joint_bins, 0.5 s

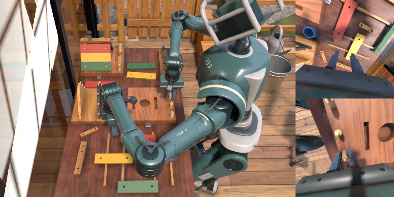R joints 79 28 -101 129 -107 84 -8, 281 -64 43, 0 0 -100, 94 35 0, 24. L joints 89 64 -87 112 -90 92 -103, 421 289 147, 0 0 -100, -48 88 0, 36. Torso joints 389. Base. Camera 70 951 1098, 21 -66 -72, -95 -33 2

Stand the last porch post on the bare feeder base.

141 129 138 134 148 134 130 55 128 128 128 128 128 128 128 83 129 128 128 128
